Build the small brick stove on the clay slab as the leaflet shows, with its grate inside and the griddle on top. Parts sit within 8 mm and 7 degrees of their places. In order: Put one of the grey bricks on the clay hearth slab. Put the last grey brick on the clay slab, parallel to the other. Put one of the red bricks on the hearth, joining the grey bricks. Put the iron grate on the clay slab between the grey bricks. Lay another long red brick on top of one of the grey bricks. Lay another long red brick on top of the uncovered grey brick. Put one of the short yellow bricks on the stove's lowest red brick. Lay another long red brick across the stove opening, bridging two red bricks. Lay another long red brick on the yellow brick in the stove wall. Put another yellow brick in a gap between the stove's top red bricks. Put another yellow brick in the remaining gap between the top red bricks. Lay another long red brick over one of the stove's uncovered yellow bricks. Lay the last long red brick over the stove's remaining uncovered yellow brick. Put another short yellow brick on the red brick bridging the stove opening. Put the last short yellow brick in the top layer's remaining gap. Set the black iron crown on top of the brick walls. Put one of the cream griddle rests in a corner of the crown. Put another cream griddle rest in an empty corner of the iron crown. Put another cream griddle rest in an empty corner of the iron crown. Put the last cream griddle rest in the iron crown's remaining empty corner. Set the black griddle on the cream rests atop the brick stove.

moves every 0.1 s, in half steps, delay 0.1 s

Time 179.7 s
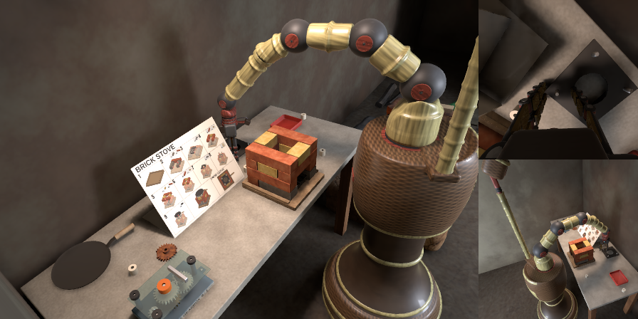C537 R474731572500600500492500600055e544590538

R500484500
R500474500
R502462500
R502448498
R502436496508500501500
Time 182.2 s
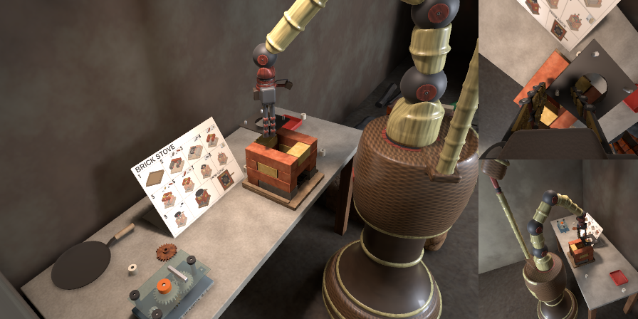C537 R515669522499600499489501599055e591528505

R546508448
R541510456504498500500
R534512465
R527516473
R518516482
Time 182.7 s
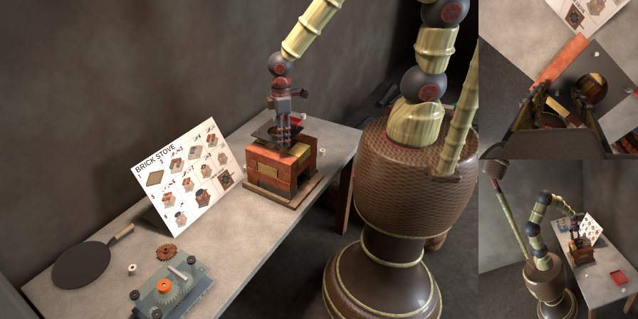C537 R527673508500600499488501599055e597527499

R513516491
R506508499
R504500500
hold
hold
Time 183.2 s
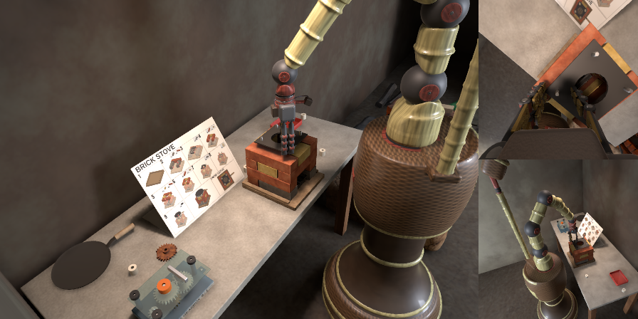C537 R528678506500600499488501599055e595528499

hold
R504492502506500501500
R504494502
R502500504508502497500
R502508504
R502516502506500499500
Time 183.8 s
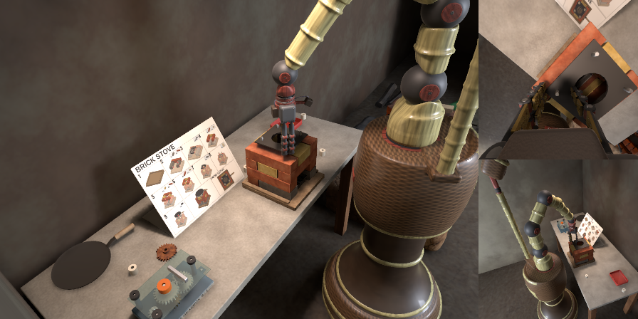C537 R529679506502600501489499599055e593529498

R504516500
R504510502
R502502502
hold
R504496502
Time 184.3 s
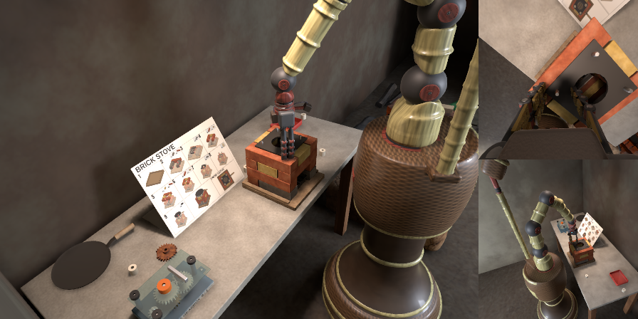C537 R528683506502600501488499599055e591530499

hold
hold
R504502502500500500527
hold
R504500502504500498500
hold
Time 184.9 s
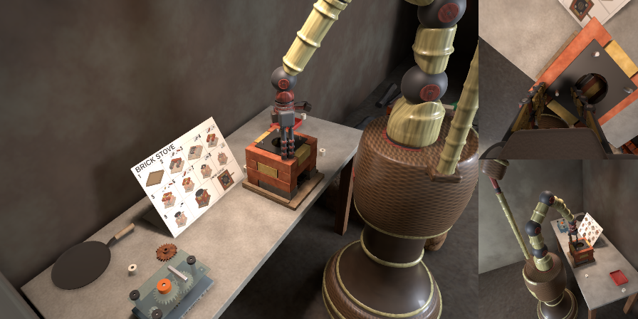C537 R528683506501600500488500599055e590530499

hold
hold
hold
hold
R502488502
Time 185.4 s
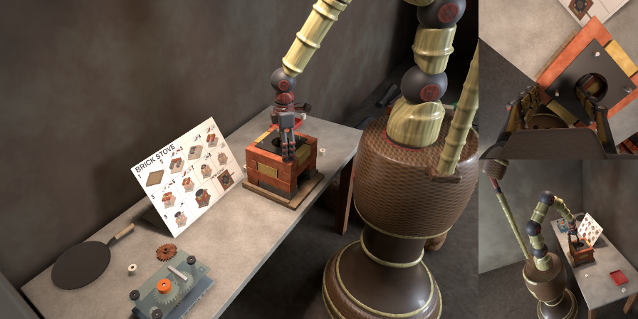C537 R529683506502600502488498599082e590531499

R502472502
R502458502
R502450500
R504458500
hold
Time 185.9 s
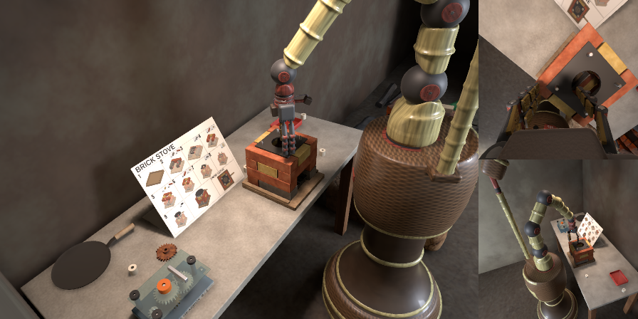C537 R529674506502600502488498599082e597527498

R502494502
hold
hold
hold
hold
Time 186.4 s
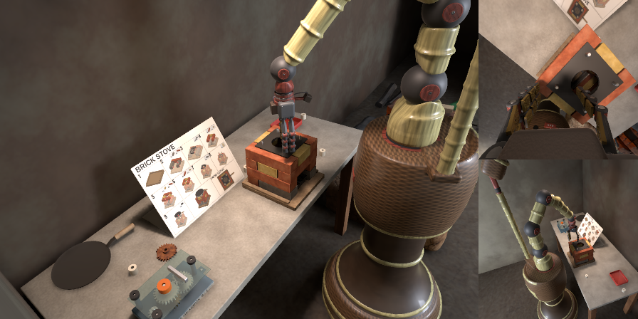C537 R529674506502600502488498599082e597526498

R504498504
hold
hold
hold
R497470506500508500461
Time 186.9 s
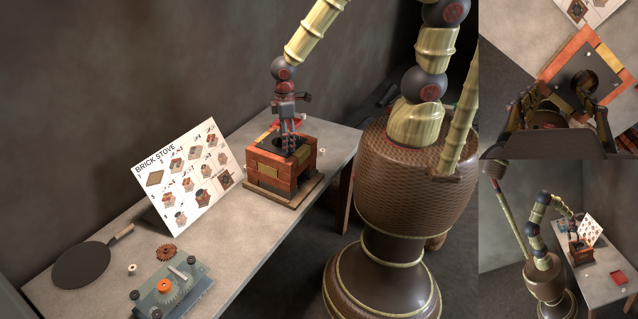C537 R529674506502600502488498599082e597526498

R493446511500516500500
R486440519500526502500
R484456522498536500500
R477466526498540500500
R475474528500540500500
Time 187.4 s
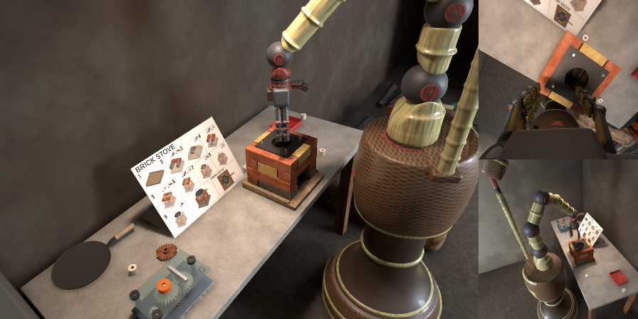C537 R524663511502600500514499599071e600524499

R479476526500540500500
R479478526500540500500
R481480526500540500500
R479484526502540502500
R479486526502540502500
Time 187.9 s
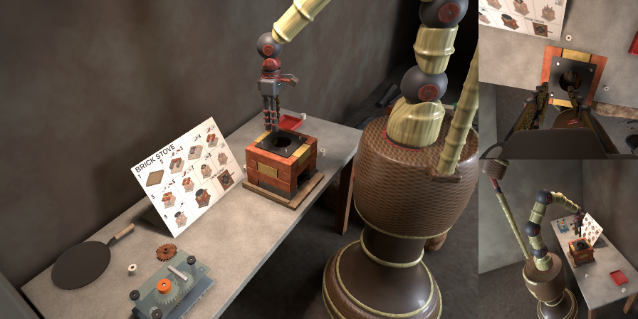C537 R519658517502600500545499589043e598524501

R479488526500538500500
R479490524500538500500
R479492524500540500500
R479492526500540502500
R479494526500540502500
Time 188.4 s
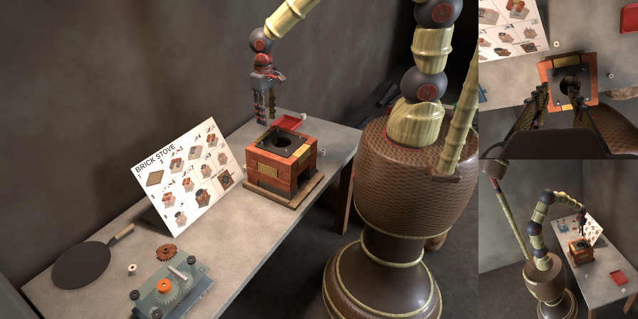C537 R512656524502600499577499564043e594525504

R479496526502540502500
R479498526502540500500
R479500526500538500500
R479502524500538500500
R479506524502540502500
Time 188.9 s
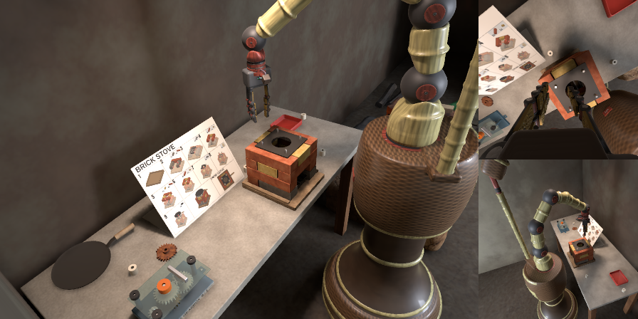C537 R506656530501600499593499537043e589527507

R479508526502540502500
R479510526500540502500
R479514524500540500500
R479518524502538500500
R479522524502538500500
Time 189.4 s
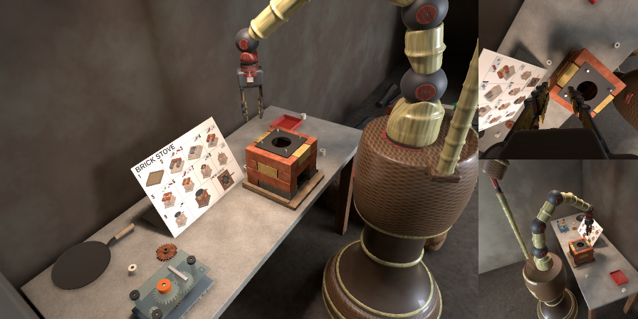C537 R499661537501600499600499497043e582532511

R479526524500540502500
R479532524500540502500
R479540526502540502500
R479550524502540500500
R479566524502538500500
